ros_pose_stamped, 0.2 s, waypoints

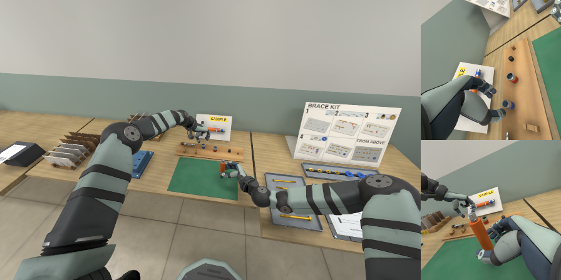R 509 7 72, 21 90 -38, 97 -24 -3, 36, tips 12 15 104, 18 63 105, 3 63 105, -11 63 103. L 682 136 77, 1 0 -100, -65 76 0, 34, tips 13 -16 104, 20 -63 105, 5 -63 105, -9 -34 55. Base. Camera 137 12 611, 71 11 -69, 15 -99 0
right_pose: {position: {x: 0.5092, y: 0.0075, z: 0.0719}, orientation: {x: -0.660, y: -0.503, z: -0.431, w: 0.355}}
right_gripper: {position: 0.0355}
right_thumb: {thumb_x: 0.0124, thumb_y: 0.0151, thumb_z: 0.1040}
right_index: {index_x: 0.0176, index_y: 0.0635, index_z: 0.1055}
right_middle: {middle_x: 0.0029, middle_y: 0.0630, middle_z: 0.1053}
right_ring: {ring_x: -0.0110, ring_y: 0.0631, ring_z: 0.1026}
left_pose: {position: {x: 0.6822, y: 0.1364, z: 0.0767}, orientation: {x: -0.349, y: 0.937, z: 0.000, w: 0.003}}
left_gripper: {position: 0.0340}
left_thumb: {thumb_x: 0.0129, thumb_y: -0.0161, thumb_z: 0.1041}
left_index: {index_x: 0.0200, index_y: -0.0627, index_z: 0.1054}
left_middle: {middle_x: 0.0054, middle_y: -0.0626, middle_z: 0.1053}
left_ring: {ring_x: -0.0085, ring_y: -0.0337, ring_z: 0.0550}
base: {forward: 0.0000, left: 0.0000, turn_left: 0.000}

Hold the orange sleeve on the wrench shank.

right_pose: {position: {x: 0.5099, y: 0.0075, z: 0.0715}, orientation: {x: -0.656, y: -0.500, z: -0.437, w: 0.358}}
right_gripper: {position: 0.0358}
right_thumb: {thumb_x: 0.0130, thumb_y: 0.0153, thumb_z: 0.1041}
right_index: {index_x: 0.0175, index_y: 0.0642, index_z: 0.1054}
right_middle: {middle_x: 0.0030, middle_y: 0.0631, middle_z: 0.1053}
right_ring: {ring_x: -0.0110, ring_y: 0.0632, ring_z: 0.1025}
left_gripper: {position: 0.0337}
left_thumb: {thumb_x: 0.0131, thumb_y: -0.0159, thumb_z: 0.1041}
left_index: {index_x: 0.0200, index_y: -0.0628, index_z: 0.1054}
left_middle: {middle_x: 0.0054, middle_y: -0.0624, middle_z: 0.1053}
left_ring: {ring_x: -0.0085, ring_y: -0.0337, ring_z: 0.0551}
base: {forward: 0.0002, left: 0.0001, turn_left: 0.000}
